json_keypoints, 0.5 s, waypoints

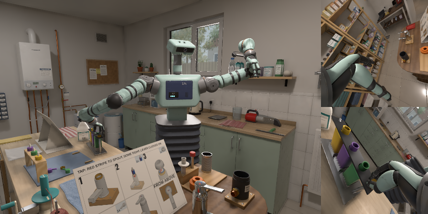R 13 -577 141, -1 0 -100, -78 62 1, 6, tips 20 32 102, 19 46 103, 4 56 106. L 317 363 562, 0 0 -100, -100 0 0, 81, tips 13 10 103, 18 -89 104, 3 -90 105. Base. Camera 1360 -245 571, -98 8 -17, 9 100 -1
{"right": {"points": [14.3, -577.0, 261.4, 23.6, -585.0, 141.3, 3.3, -568.7, 141.4], "thumb": [20.1, 32.3, 102.0], "index": [19.4, 46.0, 103.2], "middle": [3.5, 55.9, 105.6]}, "left": {"points": [316.4, 362.9, 682.2, 266.4, 363.1, 562.0, 367.0, 363.1, 562.3], "thumb": [12.7, 10.3, 103.3], "index": [17.8, -89.0, 104.3], "middle": [3.4, -89.5, 105.2]}, "base": [0.0, 0.0, 0.000]}

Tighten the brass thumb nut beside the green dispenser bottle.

{"right": {"points": [15.8, -573.8, 262.0, 29.0, -584.5, 141.9, 1.7, -562.7, 142.1], "thumb": [15.1, 24.9, 103.5], "index": [20.0, 48.0, 103.2], "middle": [3.1, 58.5, 106.1]}, "left": {"points": [316.6, 365.1, 681.5, 266.4, 365.2, 561.4, 367.0, 365.2, 561.6]}, "base": [0.1, 0.0, 0.000]}
